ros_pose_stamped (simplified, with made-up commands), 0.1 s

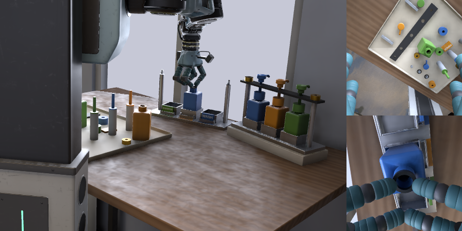R 622 -278 106, -1 -3 -100, -84 54 0, 13, tips 19 -14 108, 19 15 108, -19 6 108, -19 -6 108. L 472 145 362, 0 0 -100, 0 -100 0, 112, tips 19 66 131, 19 -66 131, -19 -66 131, -19 66 131. Base. Camera -1013 -354 478, 96 7 -28, 9 -99 6
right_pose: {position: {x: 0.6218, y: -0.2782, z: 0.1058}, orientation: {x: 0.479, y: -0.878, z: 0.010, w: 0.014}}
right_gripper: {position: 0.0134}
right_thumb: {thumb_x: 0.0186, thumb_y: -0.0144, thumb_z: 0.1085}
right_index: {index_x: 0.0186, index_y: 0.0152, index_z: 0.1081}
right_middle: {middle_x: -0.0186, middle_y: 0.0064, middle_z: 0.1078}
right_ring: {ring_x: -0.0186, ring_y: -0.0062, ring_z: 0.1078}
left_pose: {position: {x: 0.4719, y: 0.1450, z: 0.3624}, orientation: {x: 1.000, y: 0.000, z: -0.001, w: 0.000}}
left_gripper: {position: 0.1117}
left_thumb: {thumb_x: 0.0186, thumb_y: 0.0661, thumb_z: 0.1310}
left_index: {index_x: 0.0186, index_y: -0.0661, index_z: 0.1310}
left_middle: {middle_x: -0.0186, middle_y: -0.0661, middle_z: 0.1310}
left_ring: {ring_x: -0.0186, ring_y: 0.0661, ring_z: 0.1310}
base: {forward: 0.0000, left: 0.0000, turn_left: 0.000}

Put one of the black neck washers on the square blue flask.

right_pose: {position: {x: 0.6218, y: -0.2779, z: 0.1058}, orientation: {x: 0.479, y: -0.878, z: 0.010, w: 0.014}}
right_gripper: {position: 0.0124}
right_thumb: {thumb_x: 0.0186, thumb_y: -0.0144, thumb_z: 0.1075}
right_index: {index_x: 0.0186, index_y: 0.0152, index_z: 0.1071}
right_middle: {middle_x: -0.0186, middle_y: 0.0074, middle_z: 0.1078}
right_ring: {ring_x: -0.0186, ring_y: -0.0052, ring_z: 0.1078}
left_pose: {position: {x: 0.4720, y: 0.1451, z: 0.3623}, orientation: {x: 1.000, y: 0.000, z: -0.001, w: 0.000}}
